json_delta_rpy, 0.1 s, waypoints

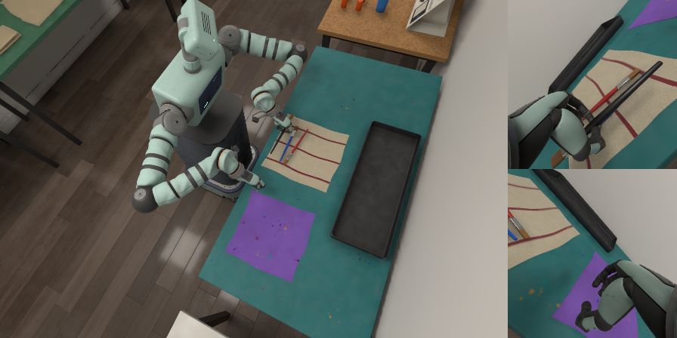R 461 -268 92, 0 0 -100, 100 0 0, 17, tips 14 19 91, 14 60 92, 5 37 63. L 457 33 47, 5 0 -100, -100 0 -5, 2, tips 15 -28 90, 15 -47 91, 6 -37 53. Base. Camera 732 -574 1117, -27 33 -91, 89 45 -10

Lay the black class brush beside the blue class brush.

{"right": {"position": {"x": 0.6, "y": 1.2, "z": -0.3}, "rotation": {"roll": 0.1, "pitch": -0.1, "yaw": -0.5}, "grip": 0.20, "thumb": {"thumb_x": 0.6, "thumb_y": -0.5, "thumb_z": -0.5}, "index": {"index_x": 0.0, "index_y": 0.2, "index_z": 0.1}, "middle": {"middle_x": 0.3, "middle_y": 0.0, "middle_z": -0.1}}, "left": {"position": {"x": -1.7, "y": -14.3, "z": -44.0}, "rotation": {"roll": -0.3, "pitch": -4.9, "yaw": 0.0}, "grip": 0.00, "thumb": {"thumb_x": 0.3, "thumb_y": -7.6, "thumb_z": -3.3}, "index": {"index_x": 1.1, "index_y": 7.0, "index_z": -3.4}, "middle": {"middle_x": 0.0, "middle_y": -0.1, "middle_z": 0.0}}, "base": {"forward": 0.6, "left": -0.2, "turn_left": 0.0}}
